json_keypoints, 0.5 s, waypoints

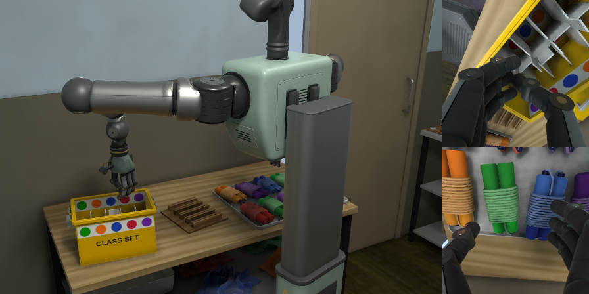R 480 -540 146, -2 1 -100, 4 100 0, 88, tips 0 -56 146, 23 50 147, 0 50 147, -23 50 147. L 486 295 245, 0 -1 -100, 97 25 0, 0, tips 0 5 143, 23 -3 146, 0 -9 149, -23 -3 146. Base. Camera -862 1020 963, 71 -62 -35, -66 -75 -1
{"right": {"points": [481.9, -540.1, 265.9, 477.7, -593.3, 145.7, 482.2, -485.8, 146.2], "thumb": [0.0, -55.5, 145.8], "index": [23.0, 49.7, 146.8], "middle": [0.0, 49.7, 146.8], "ring": [-23.0, 49.7, 146.8]}, "left": {"points": [486.1, 296.3, 365.0, 496.0, 297.9, 245.0, 476.6, 292.9, 245.0], "thumb": [0.0, 4.6, 143.0], "index": [23.0, -2.9, 146.0], "middle": [0.0, -8.8, 148.9], "ring": [-23.0, -3.0, 146.0]}, "base": [0.0, 0.0, 0.000]}

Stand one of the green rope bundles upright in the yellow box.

{"right": {"points": [483.8, -564.6, 233.5, 479.9, -618.2, 113.5, 484.7, -510.9, 113.5], "thumb": [0.0, -53.5, 144.8], "index": [23.0, 51.7, 146.8], "middle": [0.0, 51.7, 146.8], "ring": [-23.0, 51.7, 146.8]}, "left": {"points": [486.3, 296.3, 364.5, 496.1, 297.9, 244.5, 476.7, 292.9, 244.6], "thumb": [0.0, 5.1, 144.0], "index": [23.0, -2.6, 146.0], "middle": [0.0, -4.6, 147.2], "ring": [-23.0, -2.7, 145.9]}, "base": [0.0, -0.1, 0.000]}
